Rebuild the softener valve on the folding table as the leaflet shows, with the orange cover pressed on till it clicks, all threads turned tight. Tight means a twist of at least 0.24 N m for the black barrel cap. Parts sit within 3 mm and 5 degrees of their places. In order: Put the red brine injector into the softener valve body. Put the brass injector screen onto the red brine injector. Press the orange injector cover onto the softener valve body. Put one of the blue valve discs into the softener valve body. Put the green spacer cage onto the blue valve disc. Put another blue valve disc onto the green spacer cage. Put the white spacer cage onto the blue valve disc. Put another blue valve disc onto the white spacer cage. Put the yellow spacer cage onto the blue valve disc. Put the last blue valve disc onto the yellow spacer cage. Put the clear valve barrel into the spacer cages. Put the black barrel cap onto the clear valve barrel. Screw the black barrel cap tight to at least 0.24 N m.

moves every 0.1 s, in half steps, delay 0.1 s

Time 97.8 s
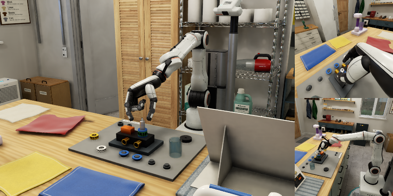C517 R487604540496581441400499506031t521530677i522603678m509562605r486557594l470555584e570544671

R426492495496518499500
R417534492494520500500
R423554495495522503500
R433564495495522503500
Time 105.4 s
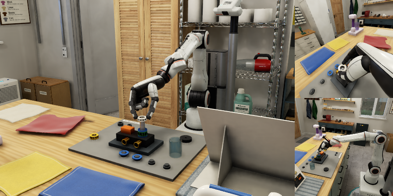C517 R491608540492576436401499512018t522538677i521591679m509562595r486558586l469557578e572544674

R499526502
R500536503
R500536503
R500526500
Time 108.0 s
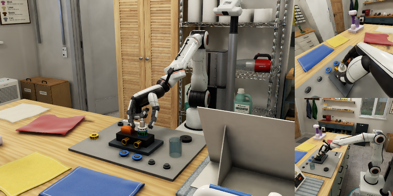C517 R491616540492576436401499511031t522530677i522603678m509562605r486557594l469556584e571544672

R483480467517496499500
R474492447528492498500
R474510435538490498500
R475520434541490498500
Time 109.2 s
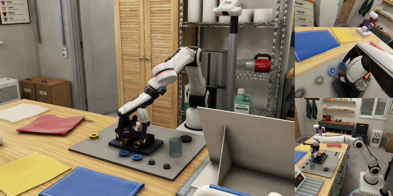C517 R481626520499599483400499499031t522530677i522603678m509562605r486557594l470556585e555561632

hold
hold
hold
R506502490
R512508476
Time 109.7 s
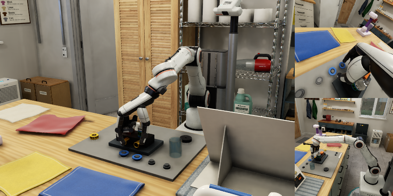C517 R481625519499598483400499499031t522530677i522603678m509562605r486557594l470556585e555562631

R516520469
R516532472498498499500
R511538481
R505536494
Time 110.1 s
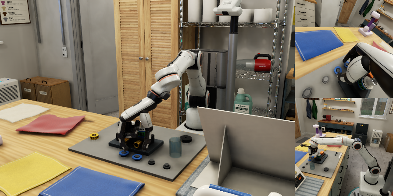C517 R485631513500598483400500498031t522530677i522603678m509562605r486557594l470556585e555565626

R503528500
R502518501
R500508503
hold
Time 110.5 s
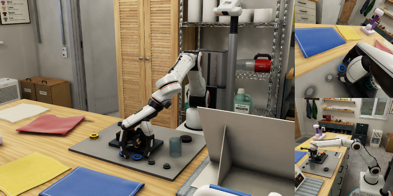C517 R485637512500598482400500498031t522530677i522603678m509562605r486557594l470556585e555566626

hold
R499498502
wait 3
Rt500506500i500496500
hold
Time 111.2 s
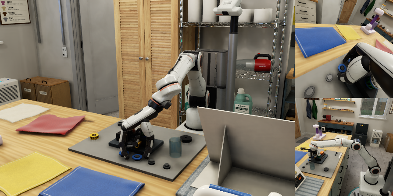C517 R485637512500598482400500498030t522531677i522602678m509562605r486557594l470556585e555566626

Ri500496500
Rt500505500i500496500
Rt499505500i499496500
Rt499505500i499495500
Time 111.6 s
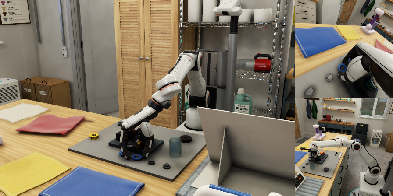C517 R485637512500598482400500498021t522537677i522597678m509562605r486557594l470556585e555566626

Rt500501500i500495500
Ri500495500
Rt500503499i500498499
Rt500508498i500495498m500500498r500500498l500500498
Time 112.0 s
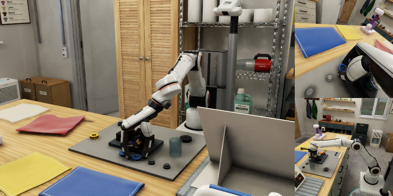C517 R485637512500598482400500498020t522537677i522594678m509562605r486557594l470556585e555566626

Rt500510498m500500495r500500496l500500496
Rt500509498i500495499r500500496l501500496
Rt501508498m500500495r500500496l501501496
Ri501495499m500500496r500500496l501501496
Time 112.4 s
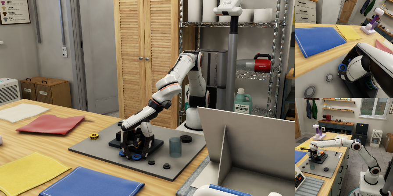C517 R485637512500598482400500498018t521539677i521594678m509562600r486557589l470556580e555566626

Rm500500496r499500496
Rm500500496r499501496l500501497
Rm500500496r500501496l500501497
R499490502
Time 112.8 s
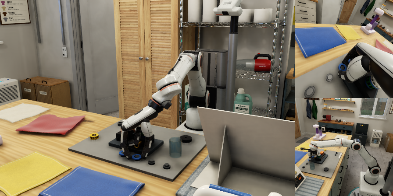C517 R485637512500598482400500498018t522539676i522594678m509562594r486558584l470558576e555566626

R500478503m500501497r500502498l500501498
R499462507500498500500
R501450511500496500500
R499436520500492500500t500504499i500496499m500500501l501500501
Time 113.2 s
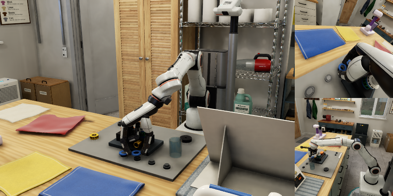C517 R485630513500598482400499496018t522540676i522594678m509563591r486559582l469559574e555564628

R500424531500488500500t500504500m500500503r499500501l501499502
R499418544500486500500m500499504r500500502l501499503
R500418552500484500500r500499502
R502422559500482500500m500500502r500500502
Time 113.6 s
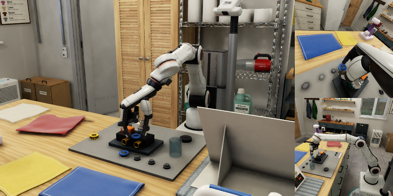C517 R485613521501598482401499486018t521539677i521595678m509562595r486559584l470558577e557557638

R502428565500482500500t501505499
R500442568500486500500t501506498i501494499m500501500r500500499
R501464567501490498500m500501498r500500498l500500499
R500484558501492498500t501506499r500501497l500500498
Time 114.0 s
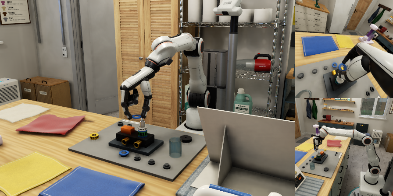C517 R486601536503598482403499475018t521540676i522595678m509563595r486559584l470558577e561549652

R502502544m500500498
R501508527501498498500i500493499m500500498
R501504511r499501499l500501499
Rt501505499i501495499
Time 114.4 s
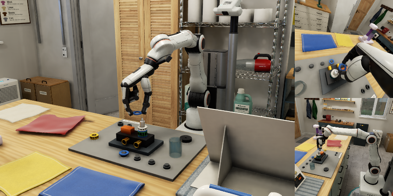C517 R486602542504598483404499472018t521540677i521594678m509563592r486560582l469558575e563548658

R500498503t501504499i501497499m500500501r500500501l501500501
Rm500499503r500499502l501499502
Ri500496499r500499503l501499502
Rt500504499m500500503l501499502
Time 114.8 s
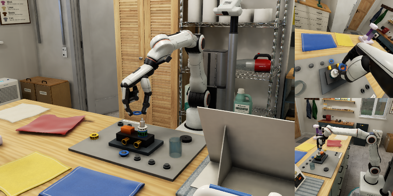C517 R486602542504598483404500473018t522540677i522595678m509562594r486559585l470558577e563548658

hold
hold
R518502494
R532510488
R528522489
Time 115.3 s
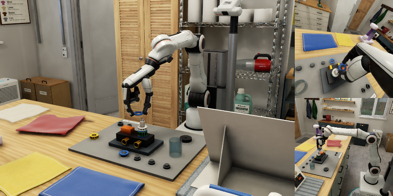C517 R490603540505598483404500473018t521540677i522595678m509563596r486559585l470557578e564548658

R514532496
R506528500
R503520503
R502518501499500502500
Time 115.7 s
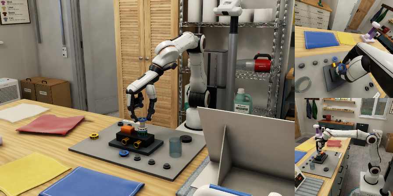C517 R491609539504598483404500473018t521540677i522595678m509563596r486559585l470557578e564547658

R500522503
R500526503
R500524503
R500514503
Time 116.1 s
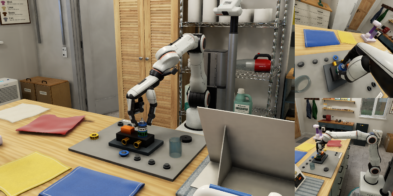C517 R491615539504598483404499473018t521540677i522595678m509563596r486559585l470557578e564547658

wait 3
Rt500503500i500497500
Rt500501500i500499500
Rt500499500i500501500
Rt500499500
Rt500498500i500502500
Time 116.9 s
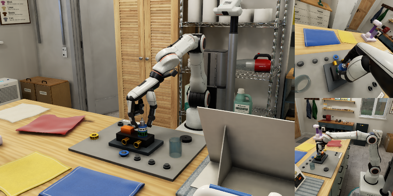C517 R491616539504598483404499473020t521539677i522596678m509563596r486559585l470557578e564547658

Rt500497500i500502500
Rt500493500i500506500m500500501r500500501l500500501
Rt500493500m500500503r500500503l500499502
Rl500499502
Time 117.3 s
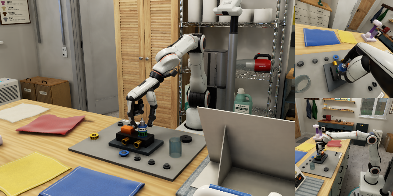C517 R491616539504598483404499473025t521535677i522599678m509563596r486559586l470557578e564547658

Rm499499507r500500503l500500502
Rr500500503l500500502
Rm500500503r500500503l501500502
Rm500500502r500500503l501500502
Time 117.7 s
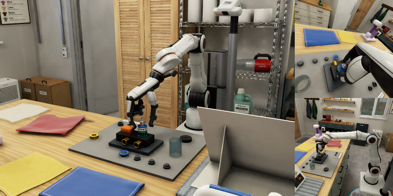C517 R491616539504598483404499473031t521530677i522603678m509561604r486559590l469556581e564547658

Rr500499502l501500502
R500494503l500500502
R500482503r500499501l500499502
R499466504498500499500r500499501
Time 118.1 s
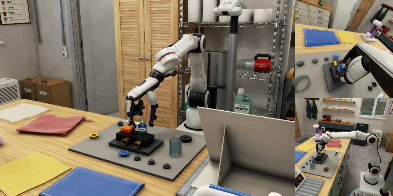C517 R491614539504598483404499473031t521530677i522603678m509561605r486558593l469556584e564547658

R491452508494500498500r500499501
R479444516491500498500
R454460532487500497500
R430480545484500494500
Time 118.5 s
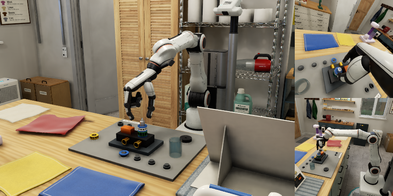C517 R486604542505597477404499473031t521530677i522603678m509561605r486557594l469555585e564546661

R418508551480500493500
R419526552478500495500
R421540553477500493500
R423544550477502493500
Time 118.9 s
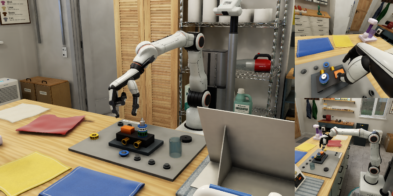C517 R469609552511592463404500471031t521530677i522603678m509561605r486557594l469555585e562546667

R423548550475502495500
R427548548477502496500
R426550550478502495500
R427550546481502494500
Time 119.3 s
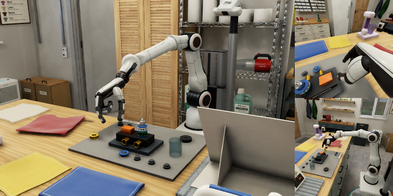C517 R453619562516584448404500471031t521530677i522603678m509561605r486557594l469555585e556547668

R431546544483502496500
R441540539486502498500
R454530529490502499500
R466522521494502498500
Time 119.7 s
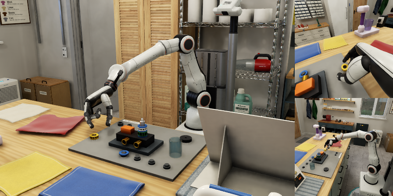C517 R440627569518577439404499472031t521530677i522603678m509561605r486557594l469555585e547549667

R481512513
R495502506
hold
hold
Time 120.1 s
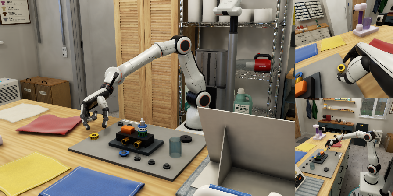C517 R437629571518577438404500472031t521530677i522603678m509561605r486557594l469555585e545550666

hold
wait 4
R503498500
hold
R503498500
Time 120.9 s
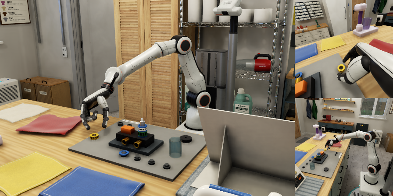C517 R437629571518577438404500472031t521530677i522603678m509561605r486557594l469555585e545550666

hold
hold
R496504489
R490514478
R488528477
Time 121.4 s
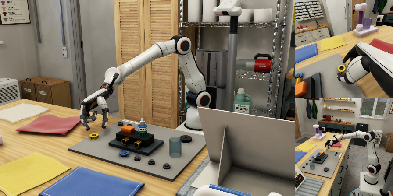C517 R436631568518577439404500472031t521530677i522603678m509561605r486557594l469555585e543551665

R493534484
R498530493499502502500
R502522501
R502508504
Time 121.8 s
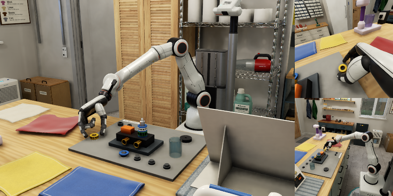C517 R435638566518577438404500472031t521530677i522603678m509561605r486557594l469555585e540553663

hold
hold
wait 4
Rt499505500i499495500
hold
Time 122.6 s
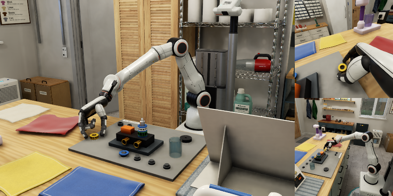C517 R435638566517577438404500473030t522531677i521602678m509561605r486557594l469555585e540553663

Rt500506500i500494500
Rt499506500i500494500
Rt499505500i500494500
Rt499506500i500494500
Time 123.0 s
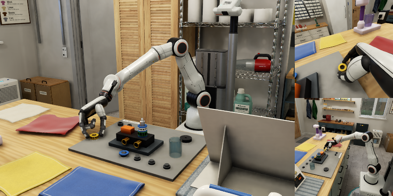C517 R435638566517577438404500473021t522536677i521595678m509561605r486557594l469555585e540553663

Rt499507499i500494499
Rt499503499i500497499
Rt499507498i500494498m500501499r500500498l501501499
Rt499510497i501490497m500500495r500500496l501501496
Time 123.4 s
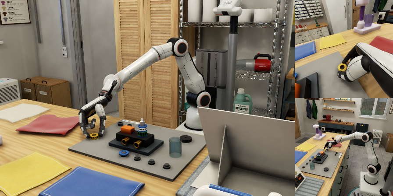C517 R435638566517577438404500473018t522538677i521593678m509562605r486557593l470555584e540553663

Rt500507498i501494499r500500496
Rt500506499i501496500m500500495r500500496l501501496
Rt499506499m500500496r500500496l500501497
Ri500495499m500500496r500501496l500501497
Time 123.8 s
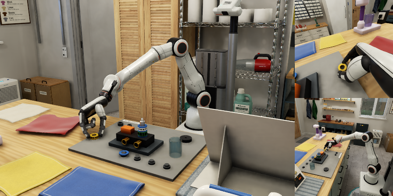C517 R435638566517577438404500473018t522538677i522593679m509562598r486557588l470557579e540553663

Rm500501497l500501497
R503492500
R503478500r499501499
R510460498500502500500
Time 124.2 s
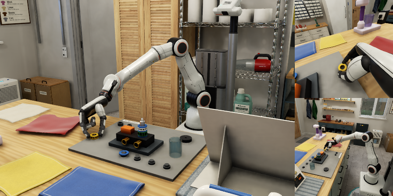C517 R435636566517577438404500473019t521538677i521593678m509563595r486558585l470558577e541553663

R521446494500504500500
R537436490500506500500t501506499i501494498
R553428484500508500500t501507499i501493498m500500499r500501499
R565428479500510500500t501508498i501492498m500500497r500502498l500500498
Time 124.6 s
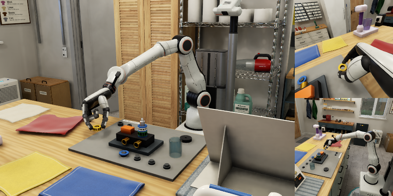C517 R442623564514576437402500478019t522538677i522593678m509563595r486558585l469558576e550548666

R573432476500512500500t501509498i501492498m500500496r500501497l500501497
R580436474502512501500t501510498i501491498m500501496r500501497
R581442472502512501500t501511498i501490498r500501497l500501498
R586448470500512500500m500501498
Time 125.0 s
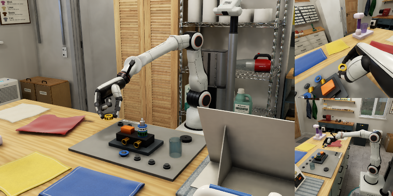C517 R458609558507576436401499488018t522539677i521593678m509564590r486560581l469559573e565545672

R588456470501512498500
R586464470501510498500r500501499
R577474471501508498500
R565486476501504498500
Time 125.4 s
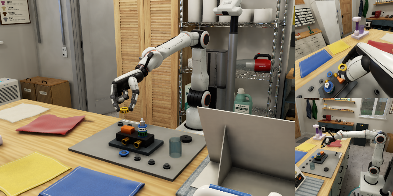C517 R474601552501576435400499496018t522539677i521593678m509564589r486561580l468559573e572544677

R552494482501502498500
R536500489
R515502495
Rt500508498i501491498
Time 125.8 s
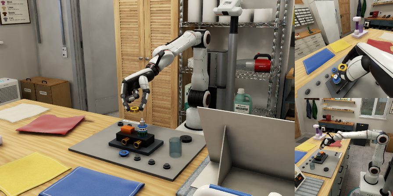C517 R484600548500576436400499499018t522539677i521593678m509564589r486561580l468559573e574544679

Rt500505499i501494499l501500500
Rt500504499i501495499m500499502r500499502l501499501
R502498501m500499504r500499503l501499502
Rm500499504r500499503l501499503
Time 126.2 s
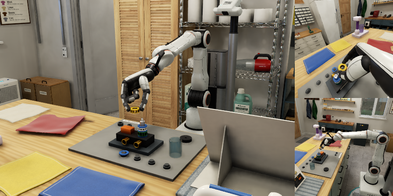C517 R484600548501576436400499498019t522538677i521593678m509563591r486560581l469558574e574544679

Rt500505499
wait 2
Rm500500502r500499501l501499501
hold
R500500503
hold
R499500502
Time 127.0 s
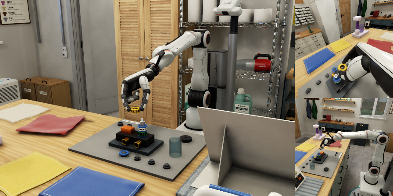C517 R484600548501577436400499498018t522538677i522593678m510563595r486559584l470557576e574544679

R499498502
hold
R502498501
R509500492
R521502481
R532506472
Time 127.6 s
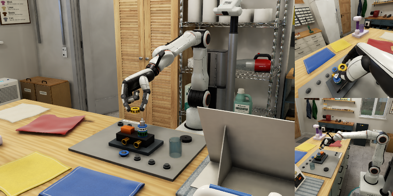C517 R485600546501576435400499498018t522538677i522593678m510563595r486559584l470557576e574544679

R536512467
R526522475i500494499
R512528489
R503524500l500501500
